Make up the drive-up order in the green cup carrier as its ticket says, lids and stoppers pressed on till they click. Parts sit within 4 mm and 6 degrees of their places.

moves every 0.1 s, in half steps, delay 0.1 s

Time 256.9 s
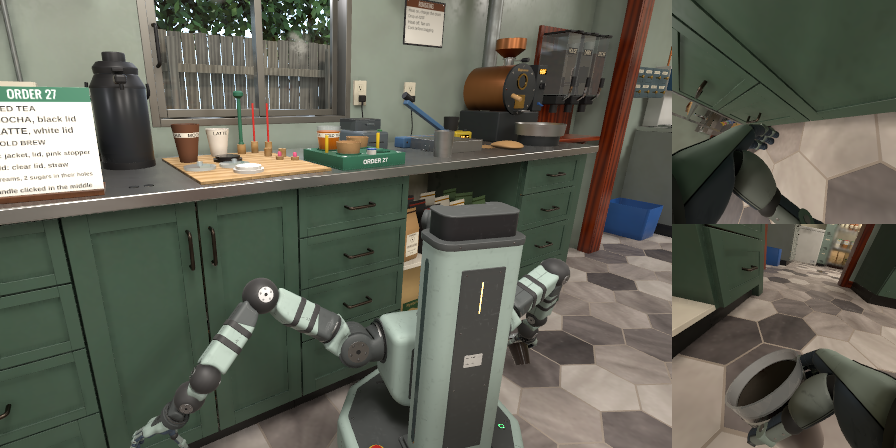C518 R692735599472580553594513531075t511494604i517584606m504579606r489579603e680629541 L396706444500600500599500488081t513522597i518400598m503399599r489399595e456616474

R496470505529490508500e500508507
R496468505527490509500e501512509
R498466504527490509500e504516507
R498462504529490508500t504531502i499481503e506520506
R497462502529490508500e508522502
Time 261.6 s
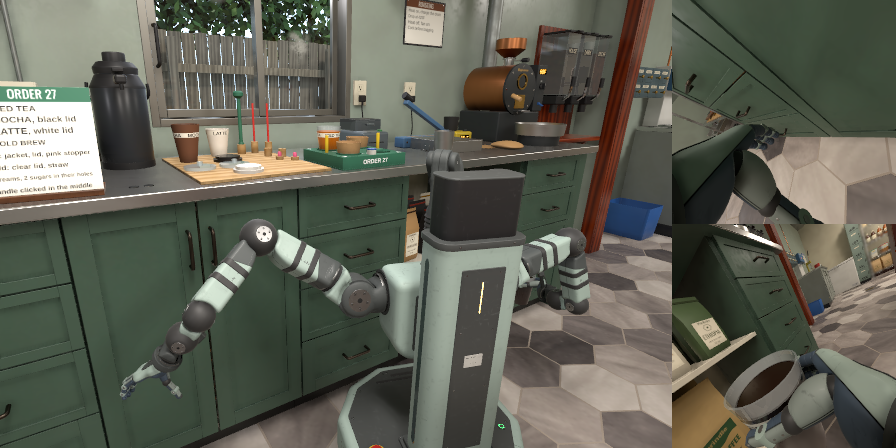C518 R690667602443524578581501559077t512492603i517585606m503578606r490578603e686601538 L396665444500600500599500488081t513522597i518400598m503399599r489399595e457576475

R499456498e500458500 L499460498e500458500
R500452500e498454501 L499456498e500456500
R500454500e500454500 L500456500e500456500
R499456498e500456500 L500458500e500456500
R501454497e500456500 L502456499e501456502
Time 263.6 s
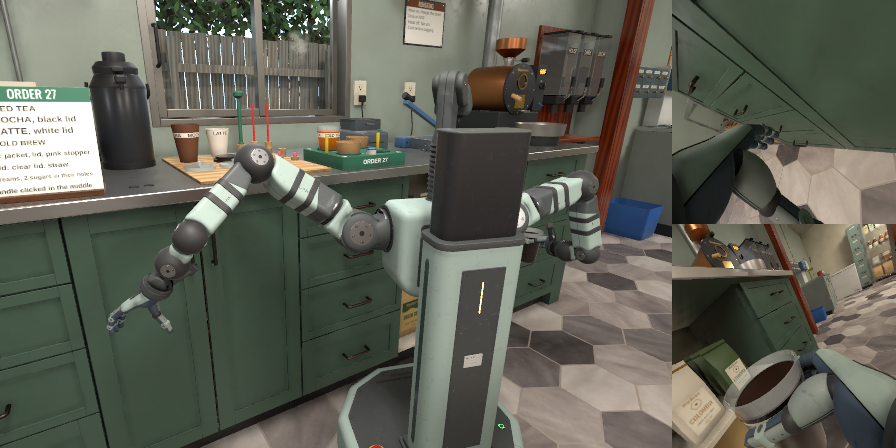C518 R690623602443524578581501559077t513491603i517584606m503577606r490578603e686556538 L396621444500600500599500488081t513522597i518400598m503399599r489399595e457531474

R502456499e500458500 L500458500e501458502
R502458499t503531503i500482503m501494500r500499500e500460500 L500460500e498460501
R499462498e502462499 L499464498e497460499
R499468498e505468497 L501472497e496464498
R499476498r500501500e502476496 L499480498e497474499
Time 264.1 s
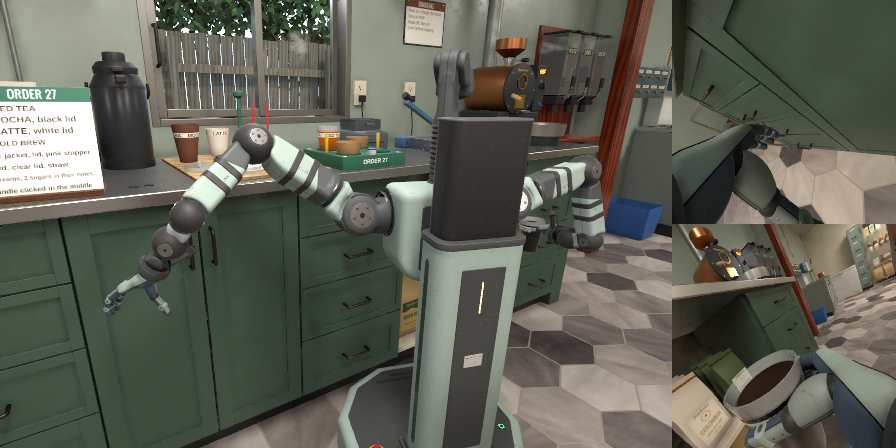C518 R690612602443524578581501559076t512492604i517584606m503578606r489578603e686545538 L396610444500600500599500488081t513522597i518400598m503399599r489399595e457521474

R500482500e502484499 L500486500e500484500
R500488500 L500490500e501490502
Rr500499500
hold
hold
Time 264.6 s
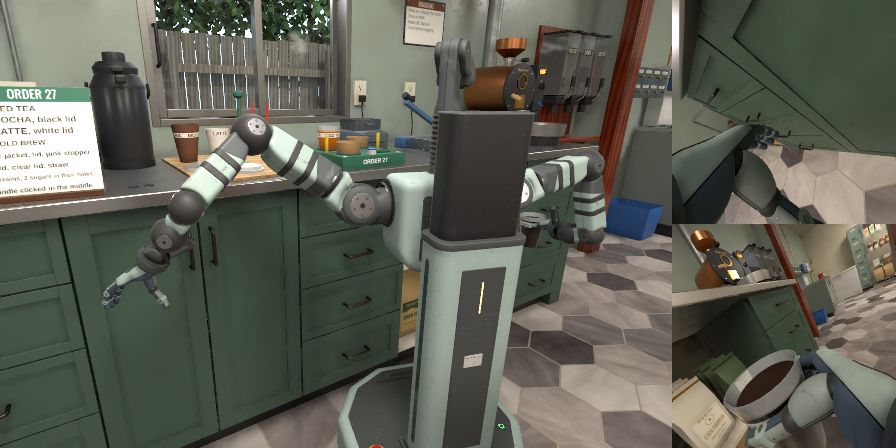C518 R690608602443524578581501559076t512492604i517584606m503578606r489578603e687542537 L396607444500600500599500488081t513522597i518400598m503399599r489399595e456517474

R501494497
R501490497r500501500 L499494498
R499484498e498486501 L499486498e500486500
R499476498e500478500 L499478498e500476500
R500468500t504530503r500499500e500470500 L499472498e500470500
R500464500e500466500 L501470497e500466500
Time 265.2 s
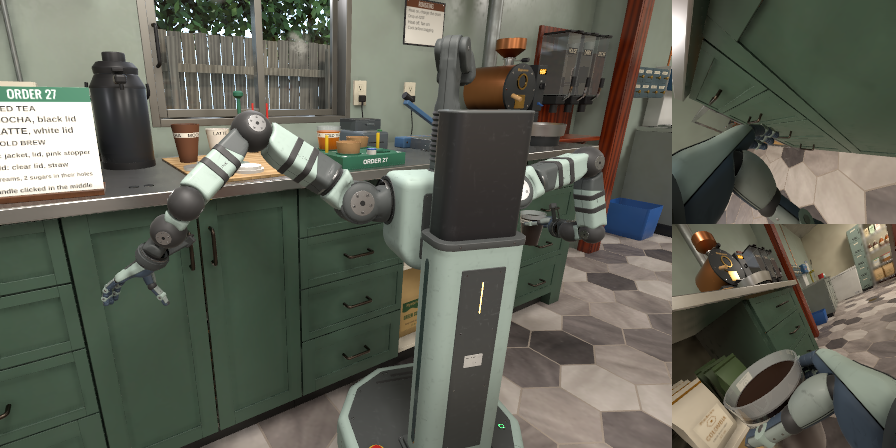C518 R690606602443524578581501559076t512492604i517584606m503578606r489579603e686539537 L396604444500600500599500488081t513522597i518400598m503399599r489399595e456514474

R500458500e500460500 L499460498e500460500
R501452497r500501500e498454501 L500454500e501454502
R501446497e497448502 L500448500e504452502
R499444498e495446503 L501448497e504452502
R499448498r500499500e497450502 L501452497e503456501
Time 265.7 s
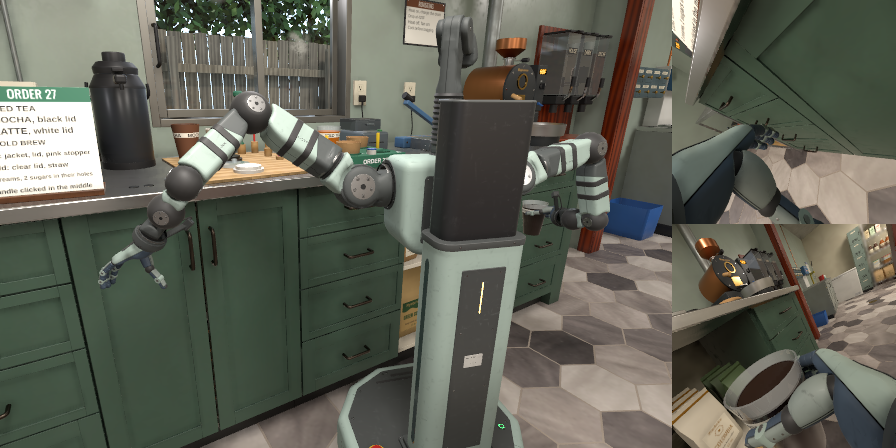C518 R690595602443524578581501559076t512492604i517584606m503578606r489578603e686528538 L396593444500600500599500488081t513522597i518400598m503399599r489399595e457503474

R499454498e498456501 L499458498e501458502
R499456498e500458500 L499460498e500458500
R499456498e500458500 L499458498e500458500
R501458497r500501500e500460500 L499460498e500458500
R501458497e500458500 L500460500e500458500
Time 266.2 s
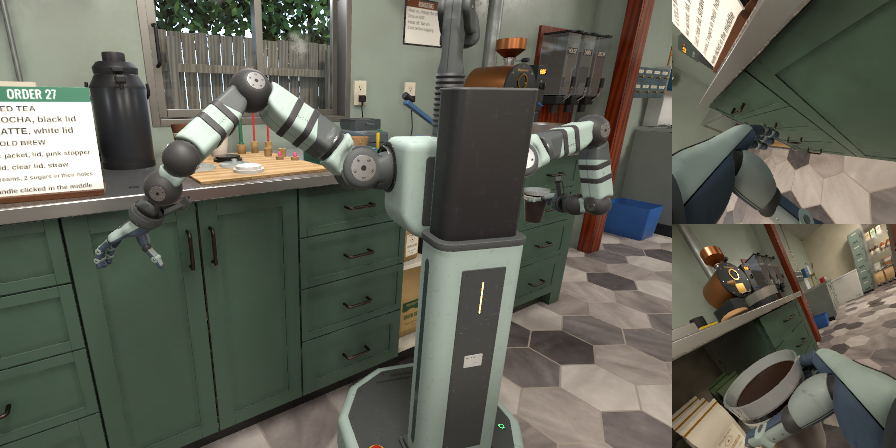C518 R690583602443524578581501559076t512492604i517584606m503578606r489578603e686517538 L396581444500600500599500488081t513522597i518400598m503399599r489399595e457492474

R500458500e500458500 L500460500e500458500
R500454500r500499500e500456500 L499456498e501456502
R499454498e500456500 L499458498e500458500
R499454498e500458500 L499460498e500458500
R501454497r500501500e498456501 L501458497e500458500
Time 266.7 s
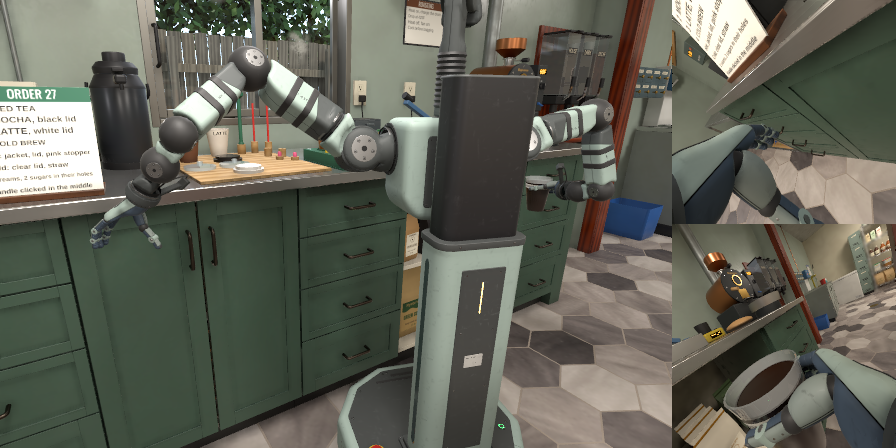C518 R690572602443524578581501559076t512492604i517584606m503578606r489578603e686506538 L396570444500600500599500488081t513522597i518400598m503399599r489399595e457481474

R501454497e498456501 L501456497e501456502
R499456498e500456500 L499458498e501456502
R499458498r500499500e500458500 L499460498e500458500
R499456498e500458500 L499460498e500458500
R501456497e500458500 L499460498e500458500
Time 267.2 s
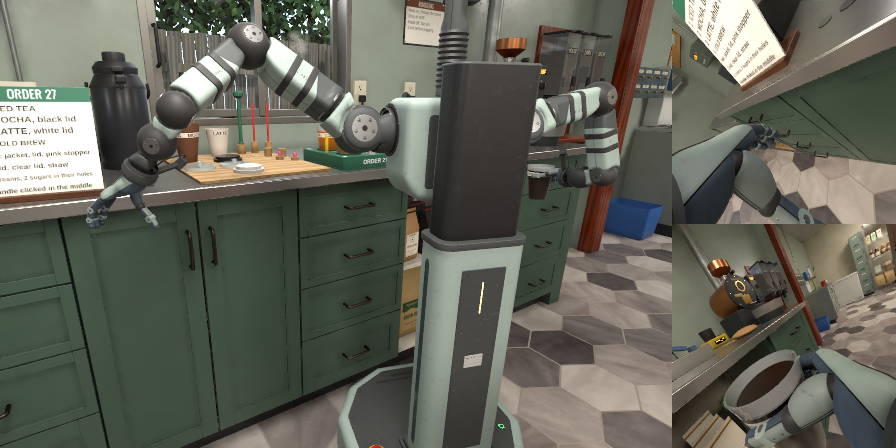C518 R690561602443524578581501559076t512492604i517584606m503578606r489579603e686495538 L396559444500600500599500488081t513522597i518400598m503399599r489399595e457470474

R502456499e500458500 L500460500e500458500
R500456500r500501500e500458500 L499460498e500458500
R499454498e498456501 L501456497e501456502
R499454498e500456500 L501456497e501456502
R501456497r500499500e500458500 L499458498e499458503
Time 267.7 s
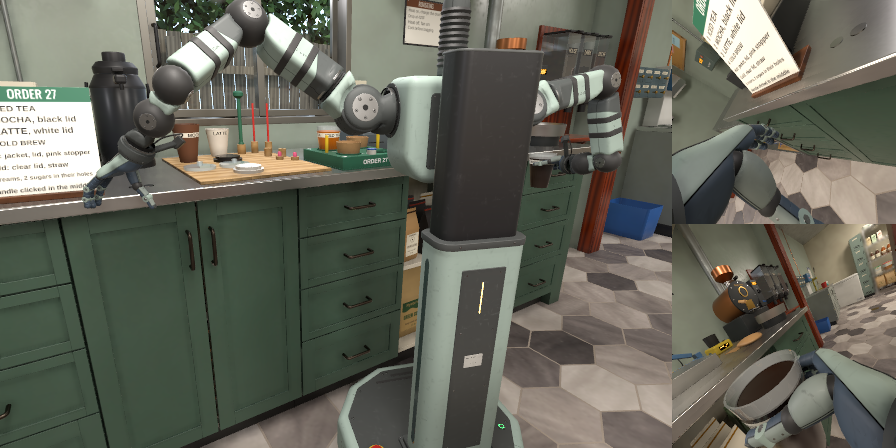C518 R690550602443524578581501559076t512492604i517584606m503578606r489578603e686484538 L396548444500600500599500488081t513522597i518400598m503399599r489399595e457459474

R499454498e500456500 L499458498e500458500
R499456498e500456500 L499458498e500458500
R499454498i499483502r500501500e500456500 L499458498e500456500
R501454497e500456500 L499458498e500456500
R501454497e500456500 L501458497e500456500
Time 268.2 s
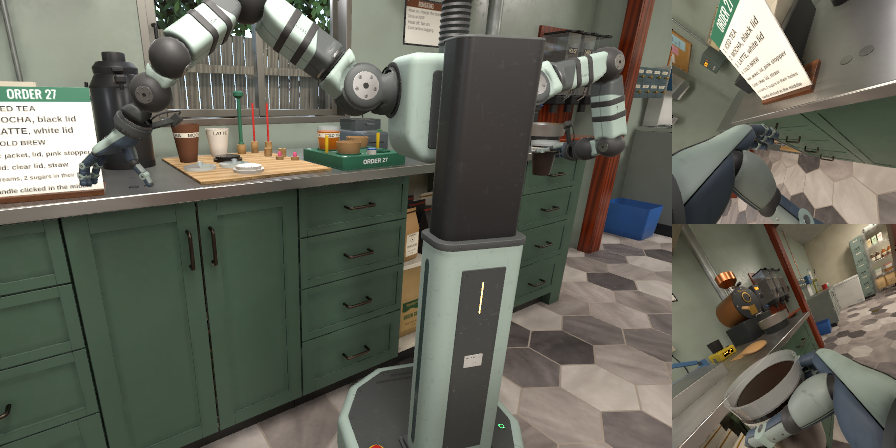C518 R690539602443524578581501559077t512492604i517584606m503578606r489578603e686473538 L396537444500600500599500488081t513522597i518400598m503399599r489399595e457448474

R499452498t504530503r500499500e498454501 L501454497e501454502
R499452498e498454501 L499454498e501454502
R499452498e498454501 L499454498e501454502
R501454497m500494500r500501500e500456500 L499458498e500456500
R501454497e500456500 L501458497e500456500
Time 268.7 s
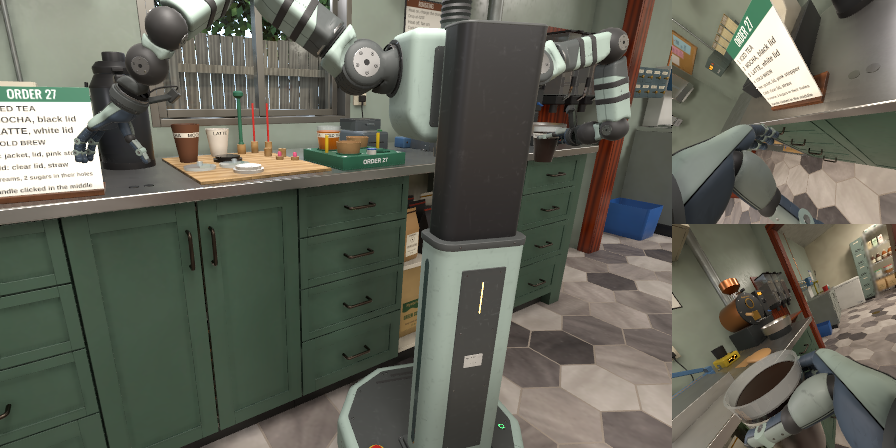C518 R690527602443524578581501559077t512491604i517585605m503578606r489578603e686461538 L396525444500600500599500488081t513522597i518400598m503399599r489399595e457436475

R499454498e500456500 L499458498e500456500
R499454498r500499500e500456500 L499456498e501456502
R499456498e500458500 L499458498e500458500
R501460497e502462499 L501464497e497460499
R501468497e505468497 L501472497e496464498
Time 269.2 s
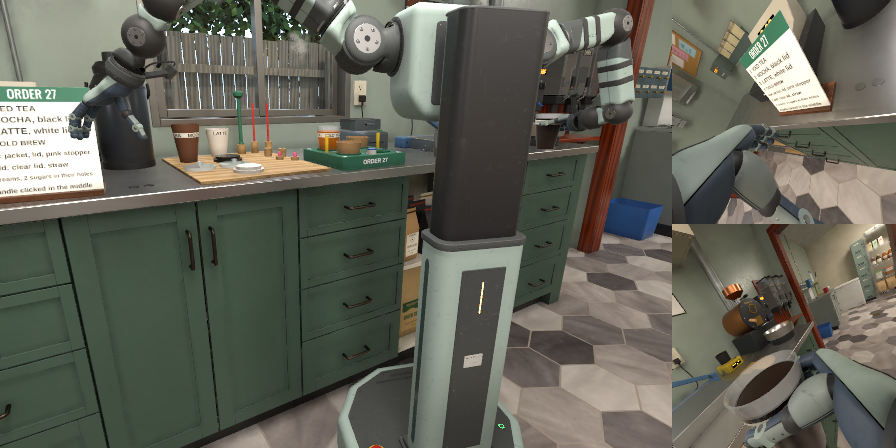C518 R690516602443524578581501559077t513491604i516585605m503577606r489578603e686450538 L396514444500600500599500488081t513522597i518400598m503399599r489399595e457425474

R499476498t503529503r500502500e502476496 L499480498e497474499
R499482498e502484499 L499486498e500484500
R499488498 L499492498
Rr501496500
hold
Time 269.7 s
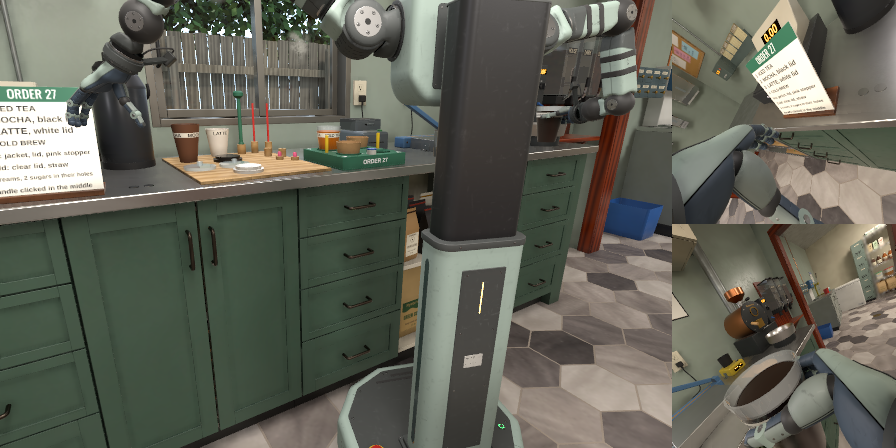C518 R690511602443524578581501559077t512491603i516585605m503577606r489579603e687445537 L396509444500600500599500488081t513522597i518400598m503399599r489399595e456419474

Rt502529503r500497500
Rm501494500r500504500 L501498497
hold
Rr500502500 E508498
Ri500482503r500496500 E530492
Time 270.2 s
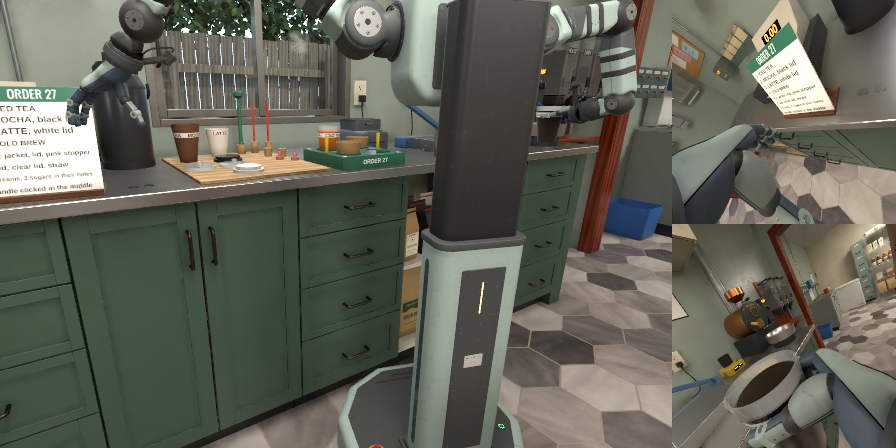C518 R690511602443524578581501559077t511491603i516585605m503578606r490580603e686444537 L396509444500600500599500488081t513522597i518400598m503399599r489399595e456419474

E562485
E596477
Rr500503500 E625470
E645465
E653463
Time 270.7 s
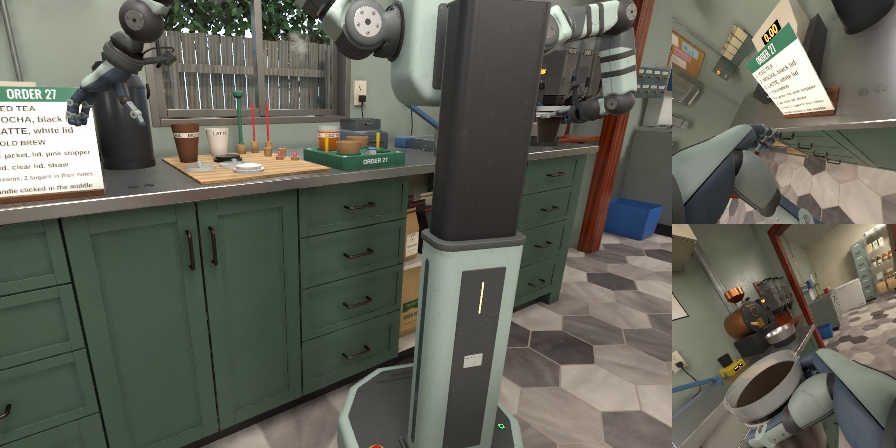C518 R690511602443524578581501559077t511491603i517585606m503578606r490578603e686444537 L396509444500600500599500488081t513522597i518400598m503399599r489399595e456419474

Rt504529503i500482503r500496500 E650464
E635468
R501498498 E609474
Rr500503500 E574482
hold
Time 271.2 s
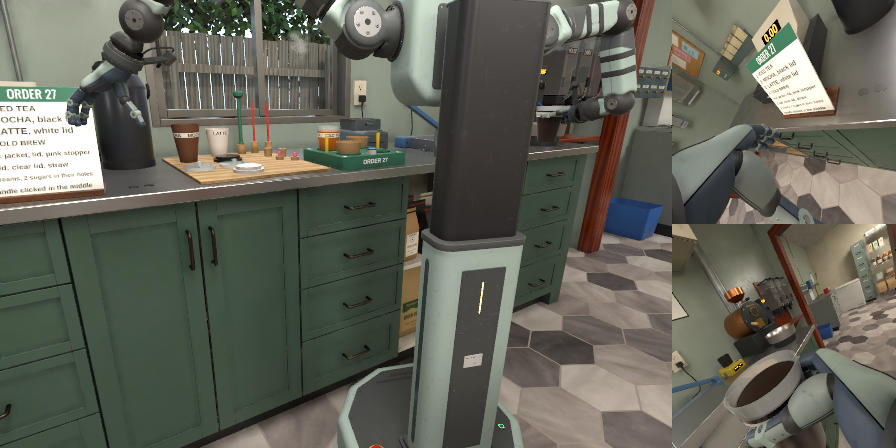C518 R690511602443524578581501559077t512491603i517584606m503578606r490577603e686444537 L396509444500600500599500488081t513522597i518400598m503399599r489399595e456419474

hold
Rr500496500
hold
hold
Rr500504499
hold
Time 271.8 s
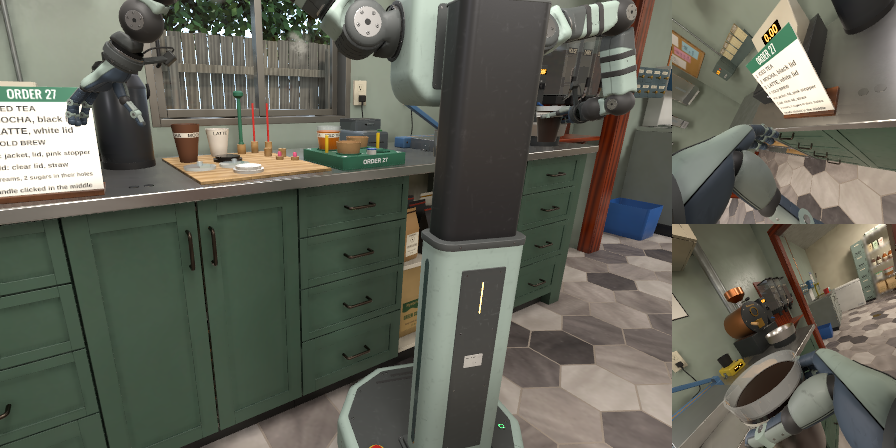C518 R690511602443524578581501559077t512491603i517584606m503578606r490577603e686445537 L396509444500600500599500488081t513522597i518400598m503399599r489399595e456419474

R493496499
R480494502502496501500r500499500
R462490506502492501500
R443488508502490501500
R430486510502488501500
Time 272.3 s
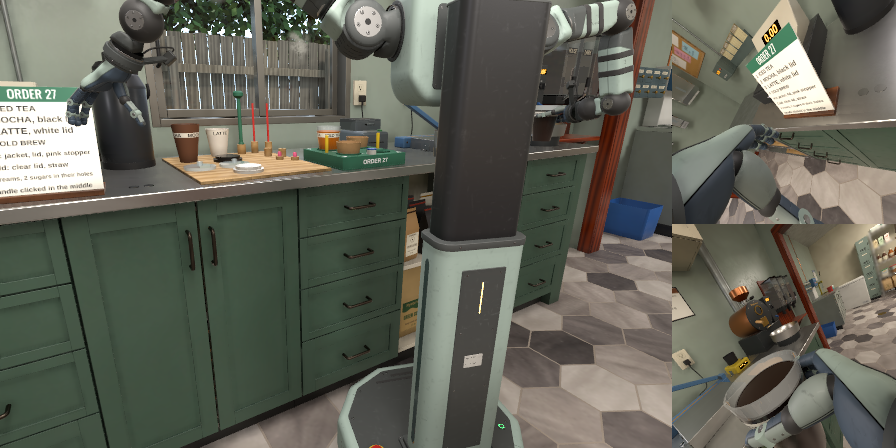C518 R684510603440523577579501562077t512491603i517584606m503578606r490579602e686444538 L396509444500600500599500488081t513522597i518400598m503399599r489399595e456419474

R424486511502486501500r500501500
R424486511502486501500
R426486509502486501500
R426486509502486501500
R424486508502486501500r500499500
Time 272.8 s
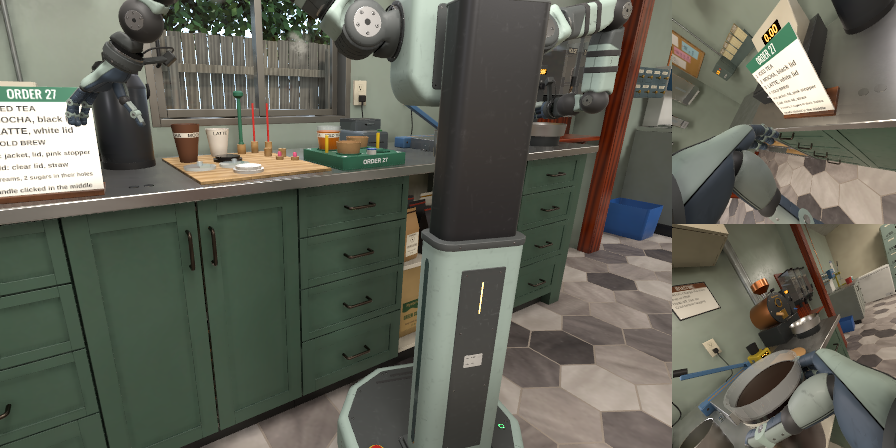C518 R664507607431522569571501570077t512491603i517584606m503578606r490579602e685442540 L396509444500600500599500488081t513522597i518400598m503399599r489399595e456419474

R423486507502486501500
R424486505502486501500e503504497
R423486503502486501500e504508495
R425486501502488501500r500501500e503508500
R424486498502488501500
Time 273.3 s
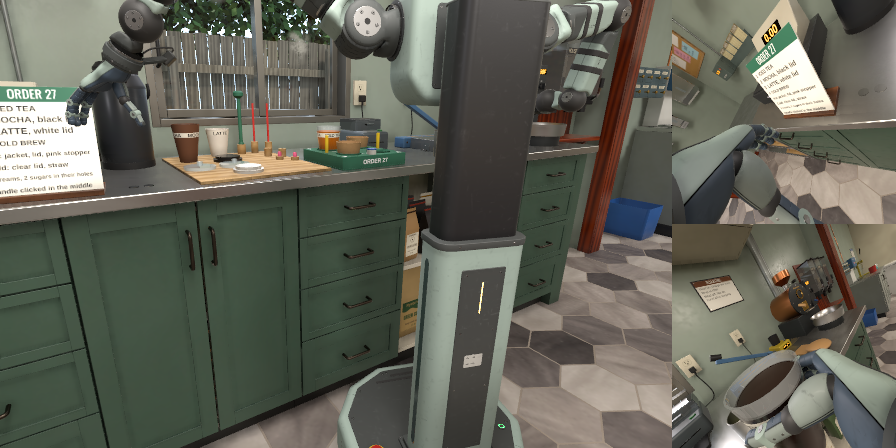C518 R644504609423520561562500578077t512491603i517584606m503578606r490579602e685442540 L396509444500600500599500488081t513522597i518400598m503399599r489399595e456419474

R426486497502488501500
R424486495502488501500e496512515
R423486494500488500500t504529503r500499500e495514516
R424488493500488500500e501526506
R425488491500488500500
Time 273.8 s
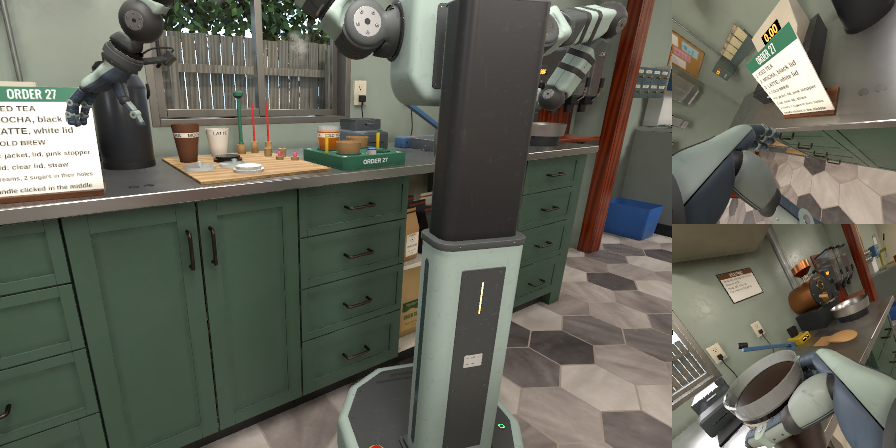C518 R623501608417519553554500584077t512491603i517584606m503578606r490579602e685446542 L396509444500600500599500488081t513522597i518400598m503399599r489399595e456419474

R433490490500490500500
R448492491500492500500r500501500
R458494492
R462494493499494502500e511548483
R459494493502494501500e492522522
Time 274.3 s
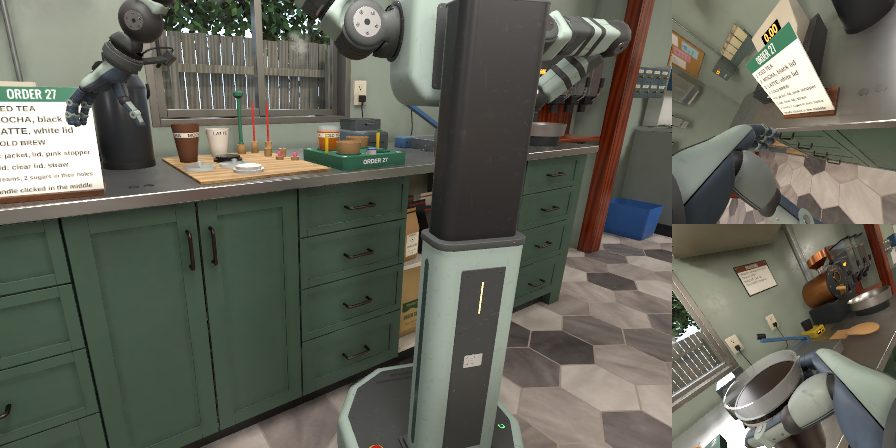C518 R608500606414519547548500588077t512491603i517584606m503578606r490579602e688458539 L396509444500600500599500488081t513522597i518400598m503399599r489399595e456419474

R451494491503494500500r500499500
R438496491500492500500
R429494492499492502500
R425498491500492500500e442512582
R420500487500490500500r500501500
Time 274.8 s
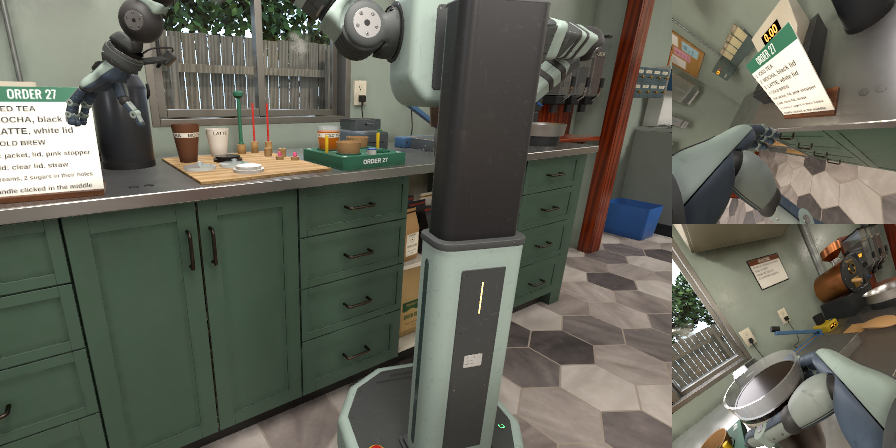C518 R593499604411520541542500591077t512491603i517584606m503578606r490579602e680459553 L395509444500600500599500488081t513522597i518400598m503399599r489399595e457419474

R423502487500490503500e440532562
R425506488500492503500e440542552
R427510492500492500500e449550538
R426514497500492500500t503529503r500499500e448548533
R427518498500492500500
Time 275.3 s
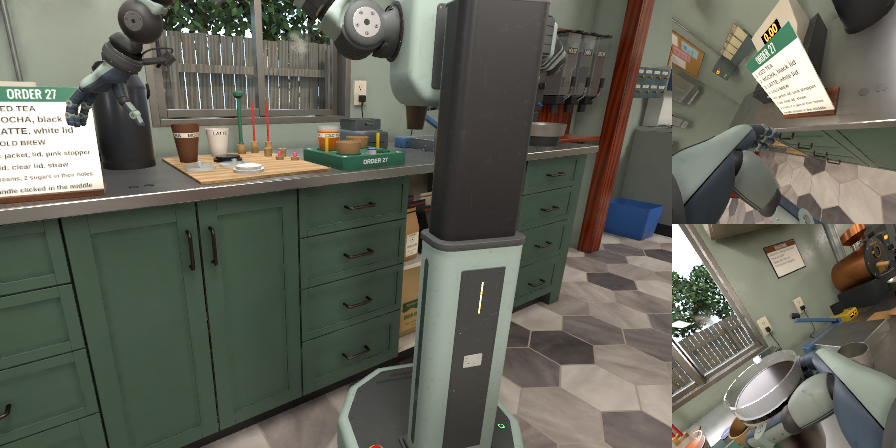C518 R572501602408519534535500594077t512491603i517584606m503578606r490579602e664468569 L395509444500600500599500488081t513522597i518400598m503399599r489399595e456419474

R427522498500492500500
R429524499500494500500
R433526503500494500500r500501500
R438528504500494500500
R446526503500494500500
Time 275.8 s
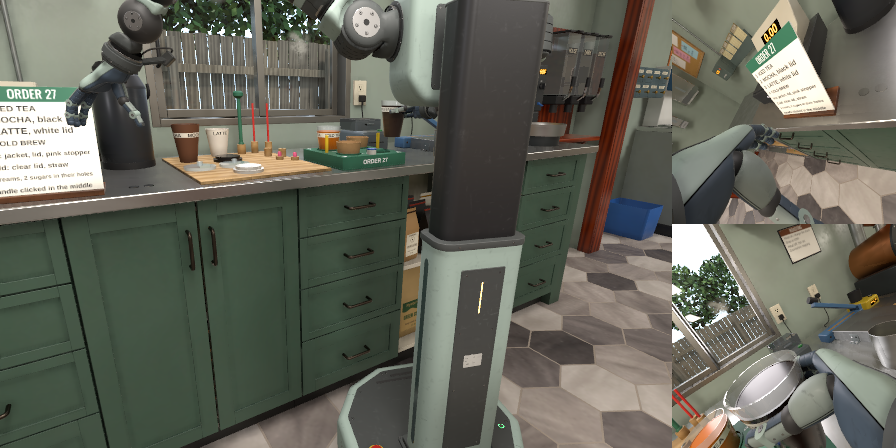C518 R553508603406520528529500596077t512491603i517584606m503578606r490579602e647476577 L395509444500600500599500488081t513522597i518400598m503399599r489399595e456419474

R458522502
R470516502500498500500r500499500
R480510499500498500500
R491504498
hold
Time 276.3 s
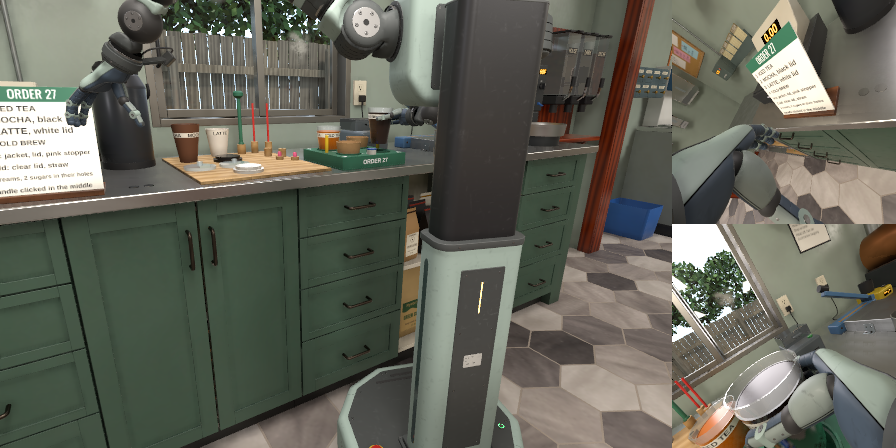C518 R543514604405520525526500597077t512491603i517584606m503578606r490579602e637479580 L395509444500600500599500488081t513522597i518400598m503399599r489399595e457419474

Rr500501500
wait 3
Rm500494500r500499500
R504496495
hold
R505498497
Rr500501500
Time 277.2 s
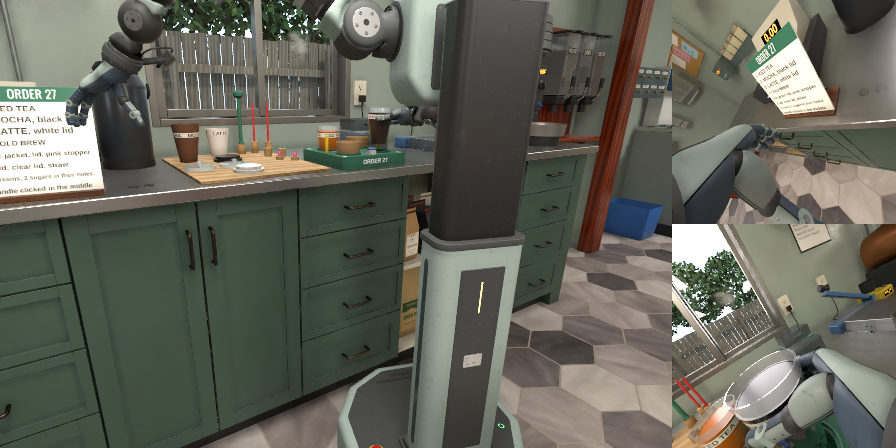C518 R543514603405520525526500597077t512491603i517584606m503578607r490579602e637479580 L395509444500600500599500488081t513522597i518400598m503399599r489399595e457419474

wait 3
Rr500499500
hold
hold
R503512497500500503500
R501526498r500501500
R500536497
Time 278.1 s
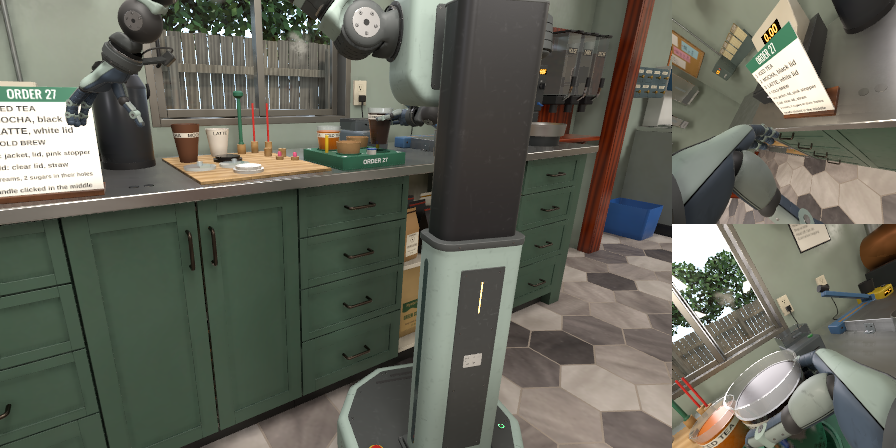C518 R543515604405519525526500597077t512491603i517584606m503578607r490579602e636480580 L395509444500600500599500488081t513522597i518400598m503399599r489399595e457419474

R501536498
R504540498
R504540498r500499500
R503534497
R503524497e496522492
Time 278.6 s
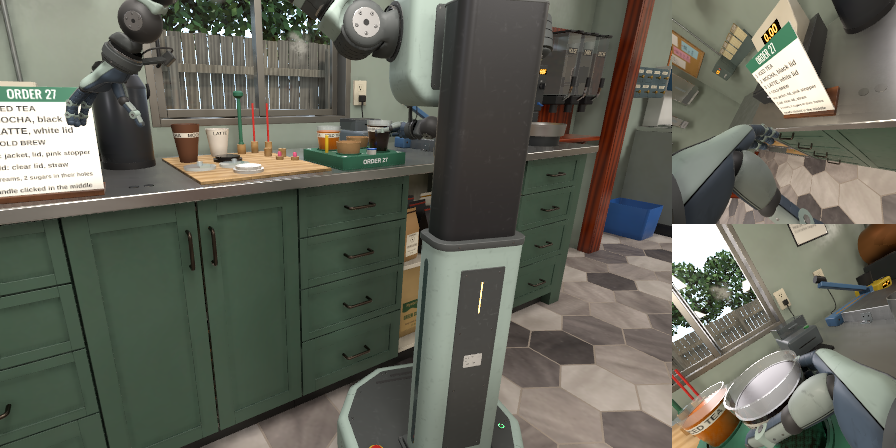C518 R543525604405519525526500597077t512491603i517584606m503578607r490579602e634487578 L395509444500600500599500488081t513522597i518400598m503399599r489399595e457419474

R503516497
R504510498r500501500
R503504497
hold
hold
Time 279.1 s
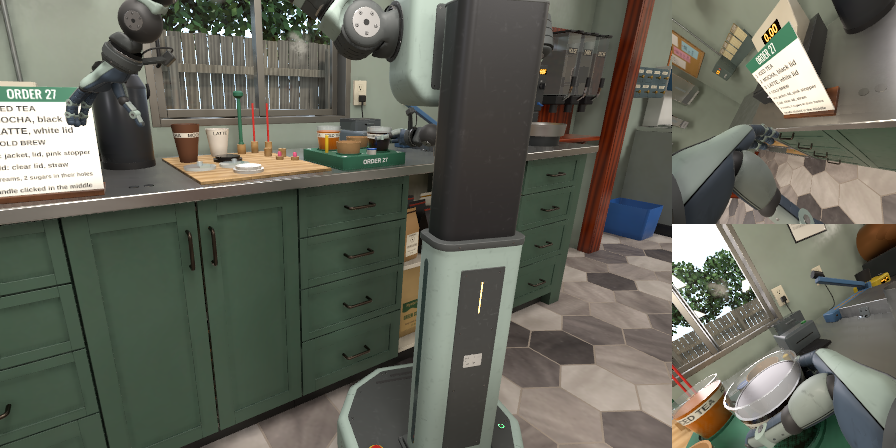C518 R543530603405519525526500597077t512491603i517584606m503578607r490579602e633490577 L395509444500600500599500488081t513522597i518400598m503399599r489399595e457419474

R503500500t503522503i500487502m500495500r500499500
Rt501507502i500496501m500498500
Rt499500500i500501500m500501500r500501500
Rt499500500
Rt499501500i500501500m500501500r500502500
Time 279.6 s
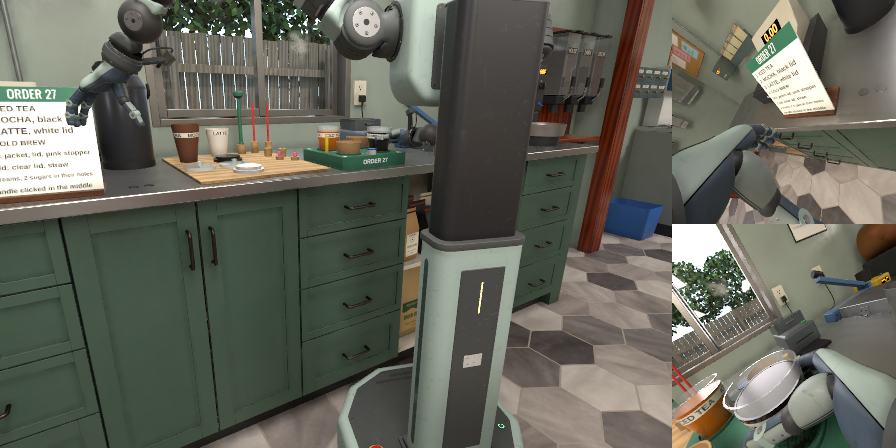C518 R543530604405519525526500597080t512489603i517585605m503578607r490579602e633490577 L395509444500600500599500488081t513522597i518400598m503399599r489399595e457419474

Rt500501500i500501500m500501500r500502500
Rt500498498i500503498m500503500r500504500
Rt499494496i500507496m500508500r500508500
Rt500492495i500508495m500512498r500510499
Rt501495498i501508496m501513496r500511497
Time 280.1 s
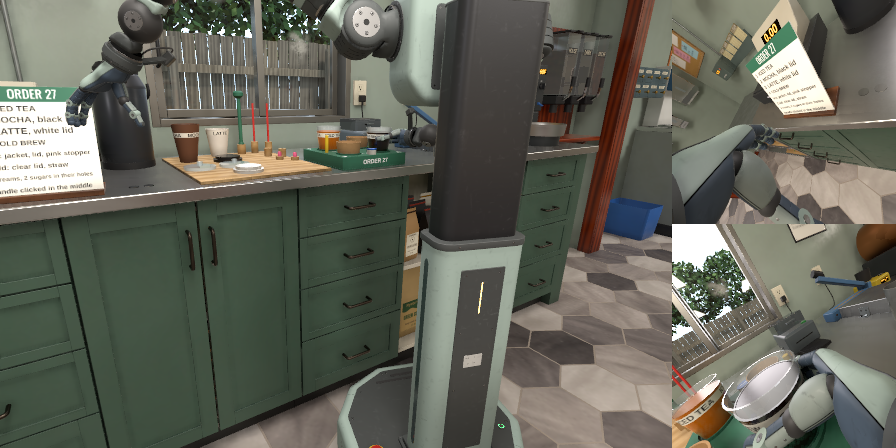C518 R543530604405519525526500597080t511485600i517588605m502584607r489586602e633490577 L395509444500600500599500488081t513522597i518400598m503399599r489399595e457419474

Rt501499500i501504498
Rt502501501
Rt502502501
Rt502502501
hold
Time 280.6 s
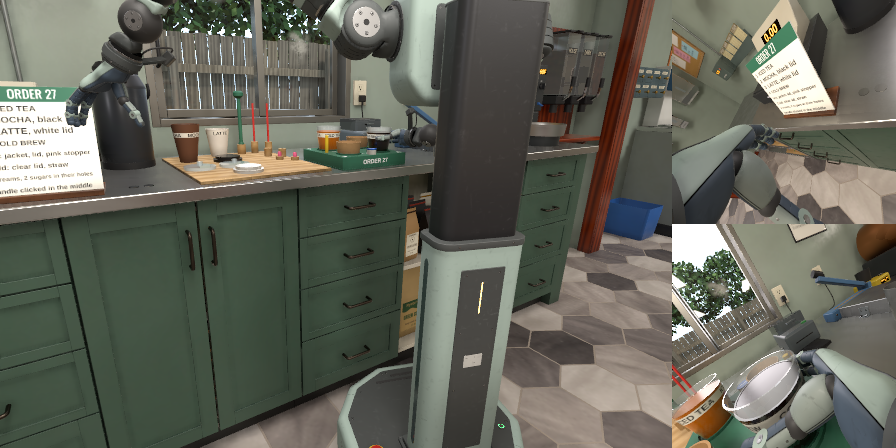C518 R543530604405519525526500597080t514483600i518594602m503595603r489595599e633490577 L395509444500600500599500488081t513522597i518400598m503399599r489399595e457419474

Rt499501501
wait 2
Rt499500500
R505498497 L503498500
R515494494502500501500 L507496511500502500500e496500517
R529490490 L510494523500504500500e494502533
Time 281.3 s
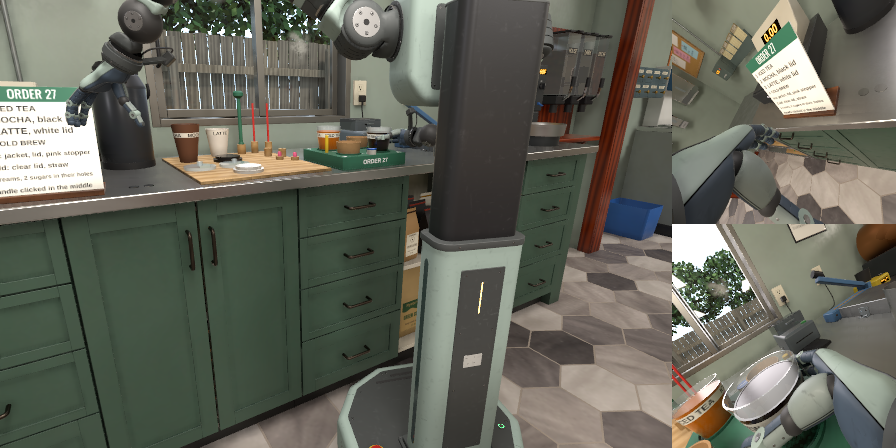C518 R543530603405519525526500597080t513484601i518594602m503595603r489595599e633490577 L395509445500600500599500488081t513522597i518400598m503399599r489399595e457419474

R544486487e547502486 L514490540500506500500e493502551
R558482485e571506475 L517488552500508500500e494504562
R571478482e583502470 L521486563500510500500e500500567
R576474479e579488471 L523488567500512500500e509492559
R576474482 L522488572500512500500
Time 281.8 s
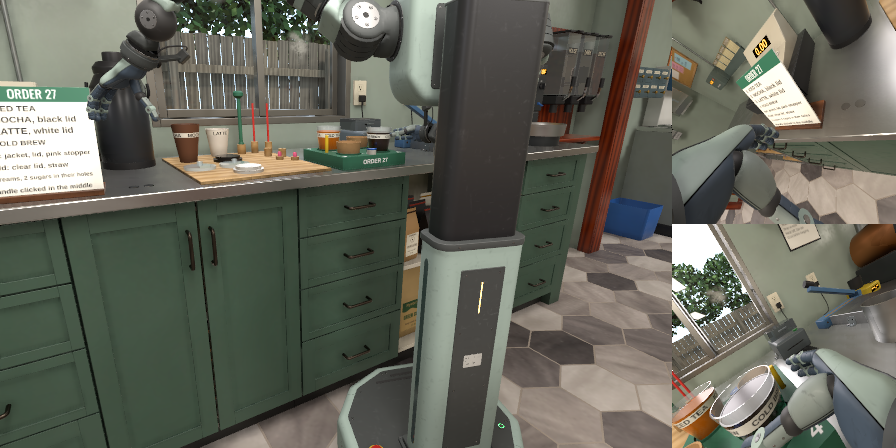C518 R556526600405519525526500597080t513484601i518594602m503595603r489595599e647490572 L399507458500600500598500481081t513522597i518400598m503399599r489399595e455419487

R578474486502502501500e573476466 L519488572500512500500
R578478489500506500500e576480456 L516488572500512500500
R580480493500506500500e569478453 L514490573502512501500
R581482496500508500500e565470455 L512490574502512501500
R580484500500508500500 L509492574500512500500
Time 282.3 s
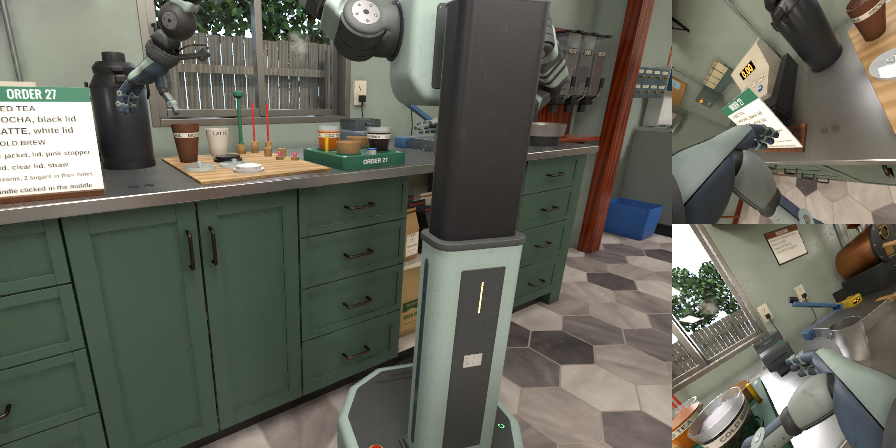C518 R577520597406519529529500596080t513484601i518594602m503595603r489595599e666484563 L403505477500600500596500471081t513522597i518400598m503399599r489399595e461415500

R580484503502510501500 L504494575500514500500
R580484503502510501500 L499498574501514498500
R580484503500512500500 L494500575501514498500
R579484504500512500500 L489500574500514500500e514500524
R579486504500512500500 L485502573500516500500
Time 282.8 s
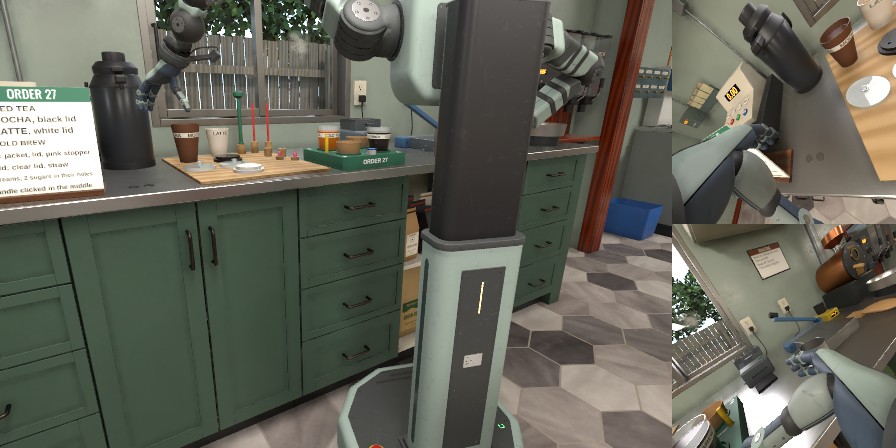C518 R597516598409518538539500592080t513484601i518594602m503595603r489595599e681475550 L403504497500600500591499459081t513522597i518400598m503399599r489399595e466413510

R580484506500512500500 L481504572502516501500
R580484506500514500500 L476508568502516501500
R577484506500514500500 L473510568500516500500
R577484506500512500500 L470510566500516500500
R577482506500512500500 L469510565500514500500
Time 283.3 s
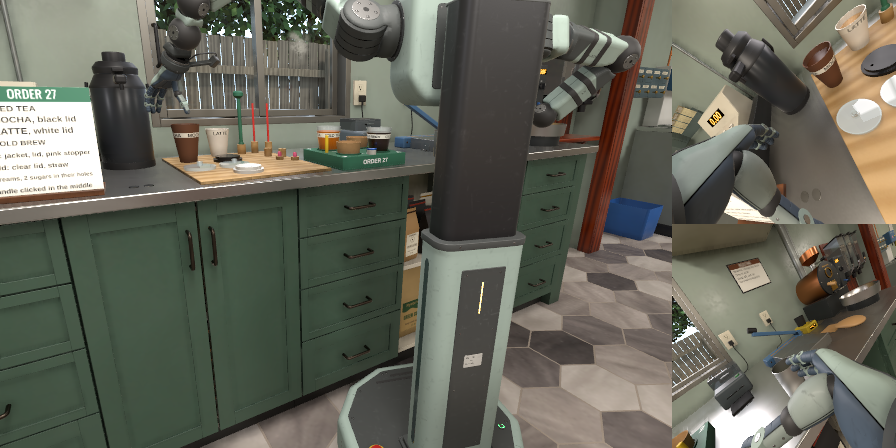C518 R618512601414518548549500587080t513484601i518594602m503595603r489595599e690468531 L397506516501600500584499446081t513522597i518400598m503399599r489399595e466416515

R573482505500512500500 L470510560502514501500
R567484505500512500500 L472510554502512501500
R559486504500510500500 L476508545500510500500
R547488502500508500500 L480508538500510500500
R536490500500506500500 L486506527
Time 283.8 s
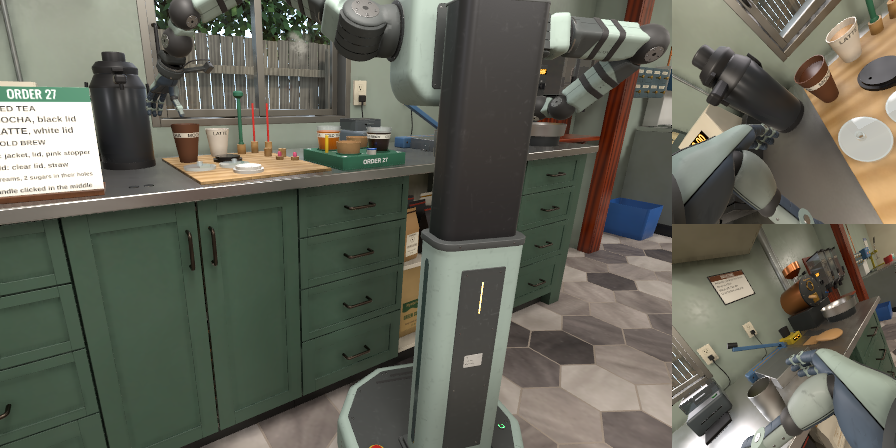C518 R635508603419518556557501582080t513484601i518594602m503595603r489595599e694464513 L390509531501600500578499437081t513522597i518400598m503399599r489399595e462422517

R526494500500506500500 L491504518502504501500
R516496500 L495500509
L499498502500502500500
hold
hold
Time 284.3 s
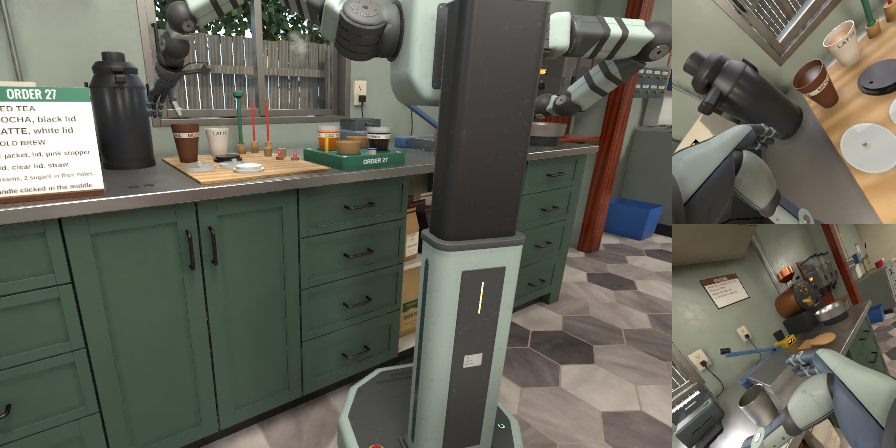C518 R640507603421518559560501580080t513484601i518594602m503595603r489595599e694463509 L388510534500600500576500435081t513522597i518400598m503399599r489399595e461425517

hold
hold
R498500499
L500500497
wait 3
B500503496
B499513484
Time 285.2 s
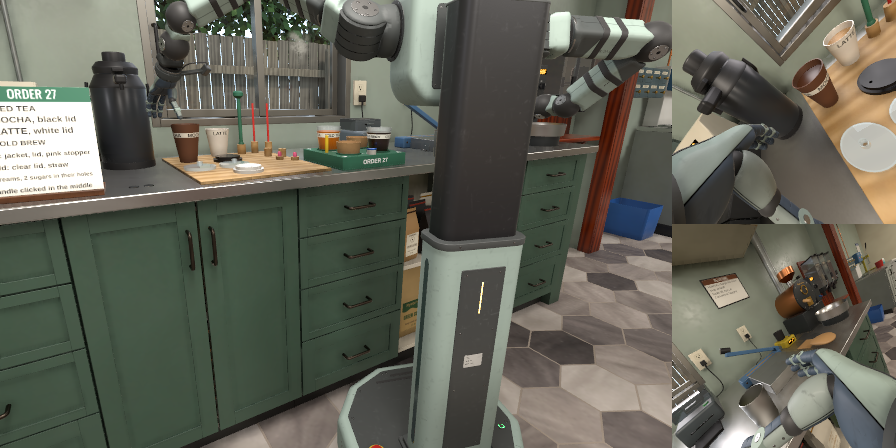C518 R639507603421518559560501580080t513484601i518594602m503595603r489595599e694463509 L387510534500600500576500435081t513522597i518400598m503399599r489399595e460425517

L500498497 B498526467
L494502495500500500500 B497539450
R488494493501500498500 B497548439
B497554432
B497555431
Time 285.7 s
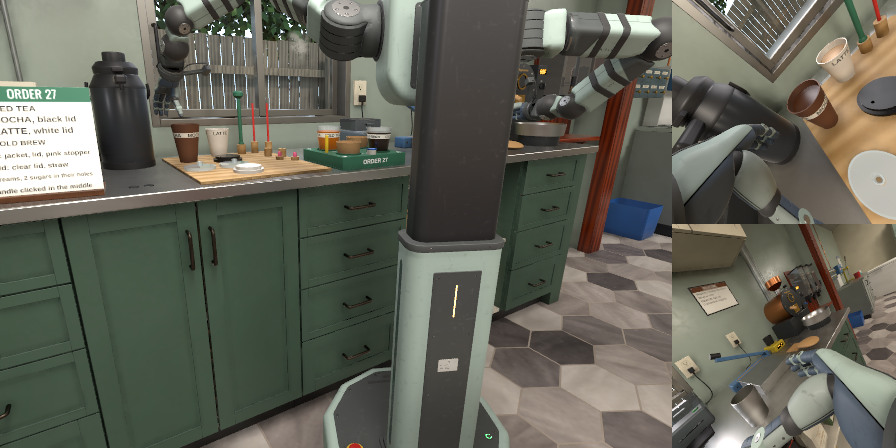C518 R641507589430518569570501571080t513484601i518594602m503595603r489595599e683463489 L383510554500600500566500425081t513522597i518400598m503399599r489399595e452425527

B497552434
B498544444
B498533457
B499520474
hold
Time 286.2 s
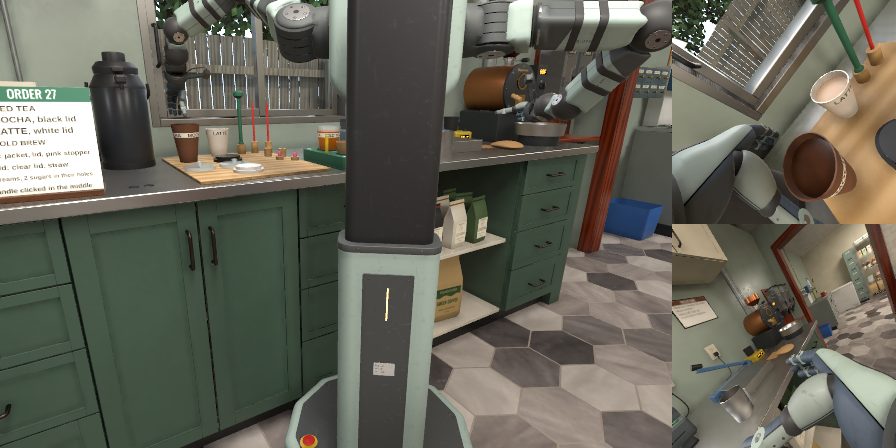C518 R638507566446519582584500555080t513484601i518594602m503595603r489595599e658463459 L377511587500600500549499413081t513522597i518400598m503399599r489399595e441425546

hold
hold
hold
hold
hold
